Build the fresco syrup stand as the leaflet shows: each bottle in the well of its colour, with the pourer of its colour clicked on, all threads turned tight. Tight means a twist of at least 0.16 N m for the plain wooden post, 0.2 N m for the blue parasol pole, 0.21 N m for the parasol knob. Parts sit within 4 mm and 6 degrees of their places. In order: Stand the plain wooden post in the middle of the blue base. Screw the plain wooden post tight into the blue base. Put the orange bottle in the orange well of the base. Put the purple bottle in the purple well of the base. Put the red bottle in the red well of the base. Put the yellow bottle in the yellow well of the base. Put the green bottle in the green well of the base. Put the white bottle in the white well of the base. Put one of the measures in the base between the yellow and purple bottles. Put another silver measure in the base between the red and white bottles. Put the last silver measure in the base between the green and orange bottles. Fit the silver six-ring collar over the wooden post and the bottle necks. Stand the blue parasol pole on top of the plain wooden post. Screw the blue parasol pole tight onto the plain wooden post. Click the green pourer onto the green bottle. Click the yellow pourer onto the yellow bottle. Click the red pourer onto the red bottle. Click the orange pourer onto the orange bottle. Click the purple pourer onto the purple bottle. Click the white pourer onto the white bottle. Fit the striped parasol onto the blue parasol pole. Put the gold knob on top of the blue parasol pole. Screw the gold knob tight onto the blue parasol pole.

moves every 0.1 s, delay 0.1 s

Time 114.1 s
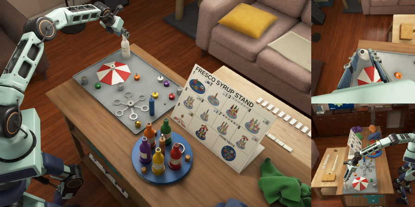C549 R450749596523583550591500458039e389664488

R504512507
hold
hold
R500499500
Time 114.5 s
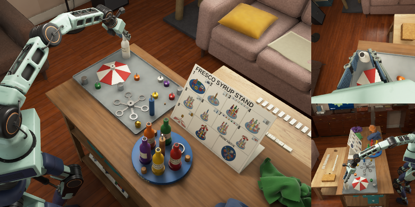C549 R451753599523583551591500458039e392672490

R500500500500500500461
hold
hold
hold
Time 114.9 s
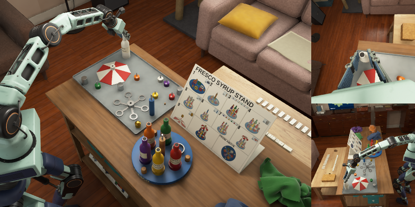C549 R451753598523583551591500458021e392672490

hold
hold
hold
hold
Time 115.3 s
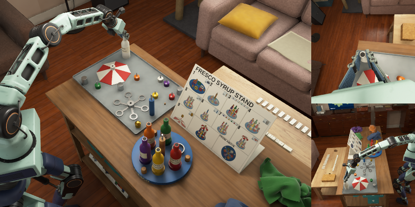C549 R451753598523583551591500458020e392672490

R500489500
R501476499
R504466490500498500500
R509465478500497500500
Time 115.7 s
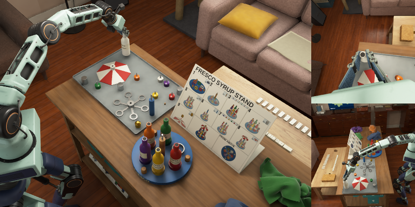C549 R451746598523583551591500459022e392669489

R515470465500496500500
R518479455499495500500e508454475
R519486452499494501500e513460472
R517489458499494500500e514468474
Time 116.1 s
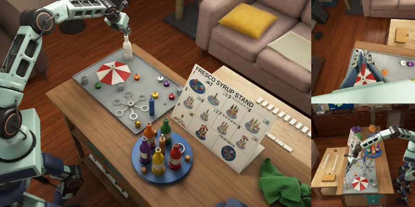C549 R459734579519583553594500466000e395645477

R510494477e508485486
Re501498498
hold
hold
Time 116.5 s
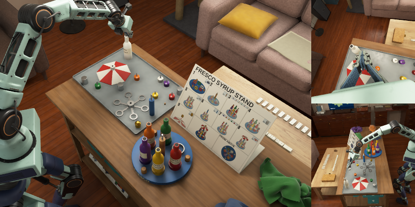C549 R462732574518583553595500469000e398641473

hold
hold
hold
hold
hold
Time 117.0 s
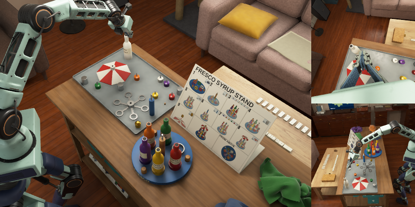C549 R462732574518583553595499469000e397641474

R490503510499503501500
R480506521497506501539
R475511529496507502500
R478513530497508502500
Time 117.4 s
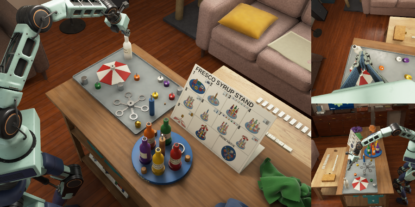C549 R456734580519585549593500464000e393644478

R486515523498506501500
R493514516499503500500
R499508508
hold
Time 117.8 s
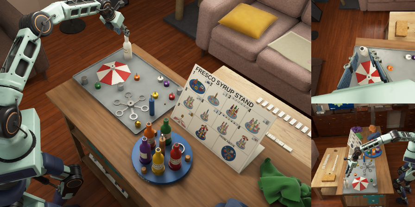C549 R451740588522587545590500457039e389656485

R500500500
hold
hold
R503511506
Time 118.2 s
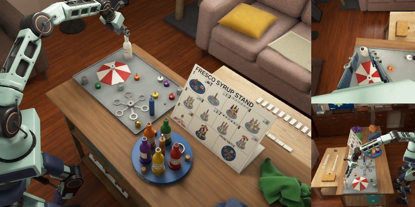C549 R451740589522586545590500457039e389657486

R505522512
R506527514
R505522512500500500500
R504516509
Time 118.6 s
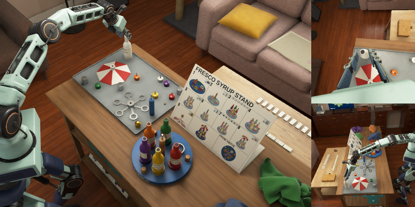C549 R453749594522587545590500457039e393667488

R503511506
R502505503
R501501501
hold
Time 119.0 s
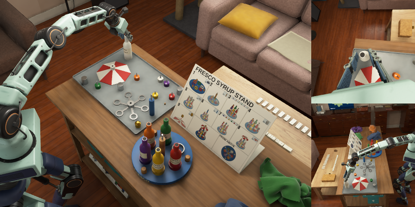C549 R454753596522587545590500457039e396675489

R500500500500500500461
hold
R500500500
hold
hold
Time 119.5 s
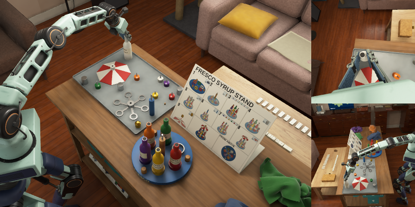C549 R454753596522587545590500457021e396675489

hold
hold
hold
R499489498
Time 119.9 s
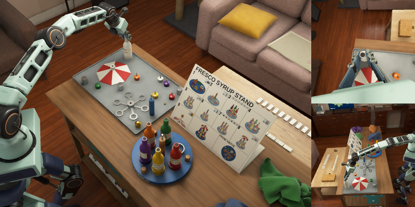C549 R454753596522587545590500457020e396675489

R498477495
R494463488
R493459479
R499462468e484448483
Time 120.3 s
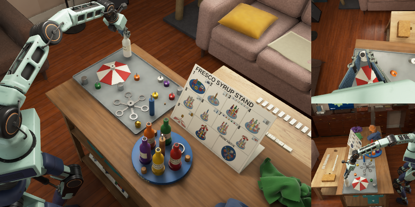C549 R453744593522586545590500457020e393665488

R508470458e490452479
R516478452499499501500e499456475
R520484452
R522487452
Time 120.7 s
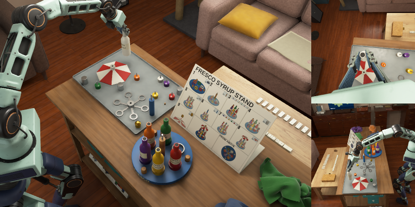C549 R455730576521586546590500457020e389643478

R522488451
R522487451
R522488452
R523488451499499500500e509480473
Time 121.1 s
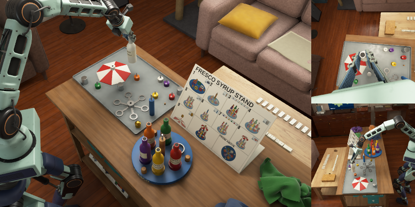C549 R466724552521587546591500458020e394627463

R523487451e508482473
R522487451e508484473
R521488452e507486474
R521488452e507488476
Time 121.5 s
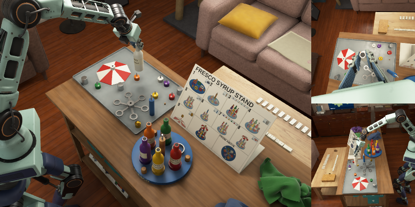C549 R475719533521587545591500458020e397621453

R522488452e507489477
R522488452500499500500e507491478
R523488451
R522488452
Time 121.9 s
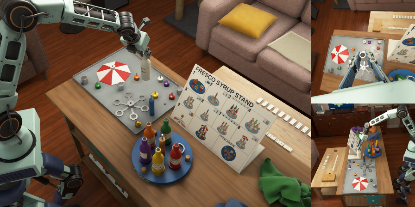C549 R485714512520587546591500459020e400616443

R521488452
R521488452
R522487451
R522487451
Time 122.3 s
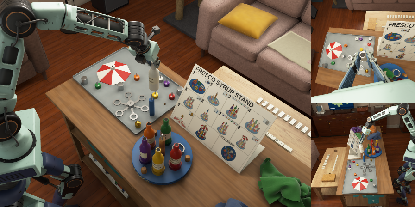C549 R495709491520587546591500459020e404614434

R523488451499499500500e511501489
R522488452e512503490
R522488452e513504488
R521488452e515504487
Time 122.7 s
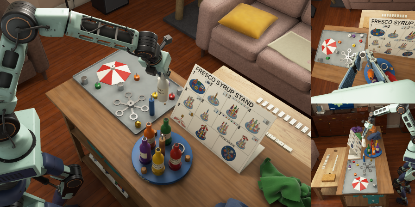C549 R505703469519587546592500460020e408614428

R521489452e517506487
R522493452500500500500e519508487
R522499453e522511487
R518517460
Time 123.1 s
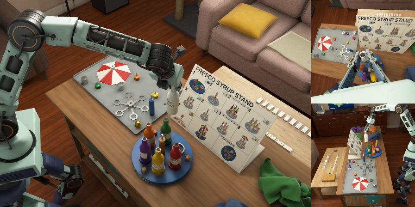C549 R514698448519587546592501461020e416617422

R513535471500499499500
R507547484
R502551495
R500554500
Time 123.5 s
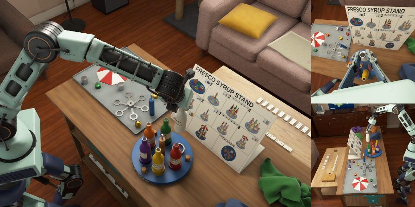C549 R521711435519586547592501462020e425623418

R500551500e516516504
R500546500e516516504
R500536501
R499525500
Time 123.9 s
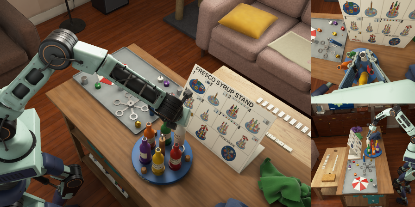C549 R521736435519587546592500462020e434631418

R499515499
R500507500
R500502500
hold
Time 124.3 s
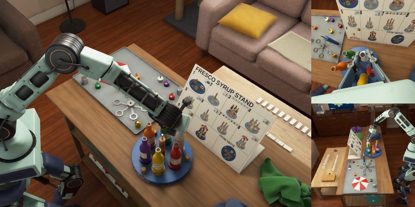C549 R521742435519587546592500461020e435632418

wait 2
R500501500
R499503501
R499506501
R500507500
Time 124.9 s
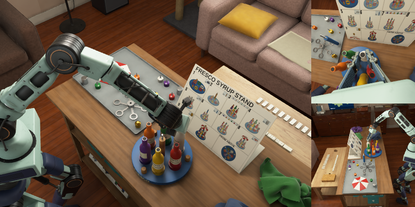C549 R520742435519587546592500461020e436633418

R501507500
R500507500
R500509500
R500510500
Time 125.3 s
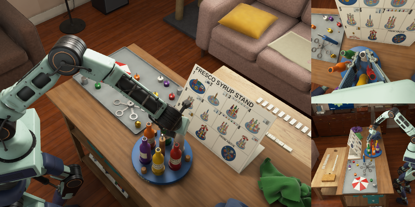C549 R521746435519587546592500461020e437634418

R500509500
R499506500
R500503500
hold
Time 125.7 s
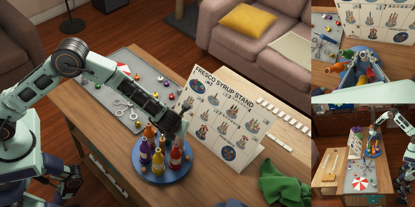C549 R520749435519587546592500462020e438635418

hold
R500502500500501500518
hold
hold
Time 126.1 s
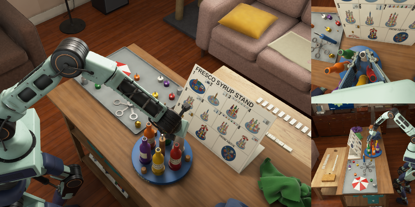C549 R520749435520587546592500461020e438635418

hold
hold
hold
hold
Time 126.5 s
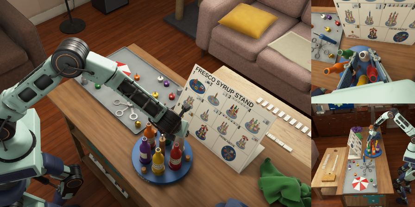C549 R520750435519587546592500461039e438636418

hold
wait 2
R500489500
R499477500
R494466499e484483504
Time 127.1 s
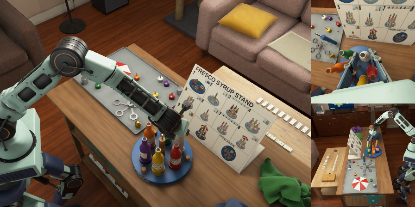C549 R521746435520587546592500461039e438635418

R487462501
R477474515498500501500
R469490530497501502500
R467501540496502502500
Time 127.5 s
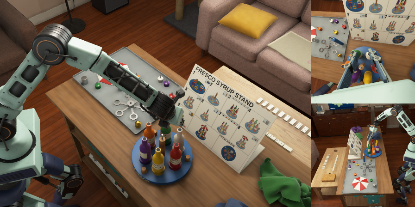C549 R513734439519587544592500460039e428626420

R468506541495502503500
R470508541495502503500
R471510541496503502511e480494523
R470511542496503502500e481497525
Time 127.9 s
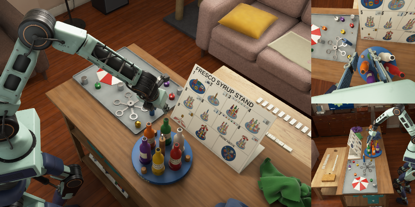C549 R499736457518591537590500457039e417619428

R471511541496502503500e483499523
R471511542496502503500e484501523
R471511542496502503500e484502524
R470511543496502503500e483504527
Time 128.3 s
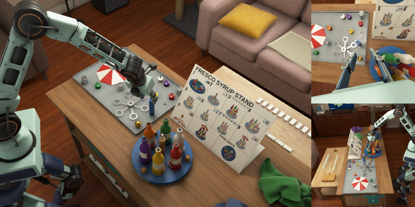C549 R484742477516594530588500453050e407619441

R471511542496502502500
R472512542496502502500
R471512543496502503500
R472513541496502503500
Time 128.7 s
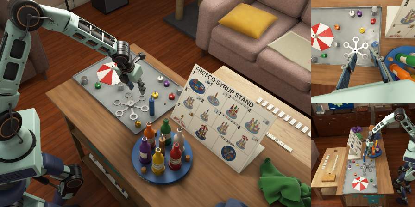C549 R471747496513596523587500450050e400623454

R472513541497502502500e481515529
R472515542497503502500
R472516541496503503500
R473519540496502503500
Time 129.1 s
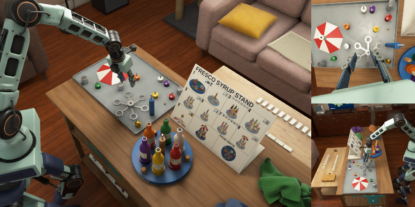C549 R460752512511598518585500447050e393628464

R475521538497502502500
R478524535498502502500
R483525528499501502500
R491522518499500501500e497520515
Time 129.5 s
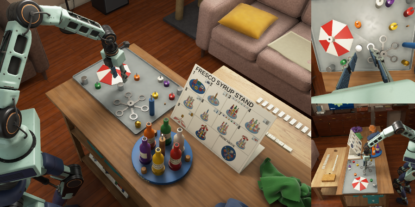C549 R449762528508599512583500444050e388639475

R496518510e499516511
R499510504
R500503501
hold
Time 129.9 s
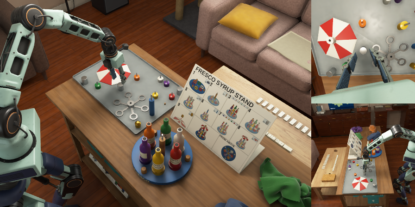C549 R448769531508599511583500444050e387646480

hold
hold
R501511501
R502522502
R502524503
